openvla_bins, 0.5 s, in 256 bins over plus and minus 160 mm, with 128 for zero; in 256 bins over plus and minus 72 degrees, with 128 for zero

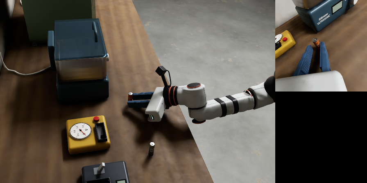R -9 21 1029, -90 5 43, 32 -61 73, 29. Camera 718, 5 -75 -66

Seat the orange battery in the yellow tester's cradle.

126 131 128 128 128 128 0
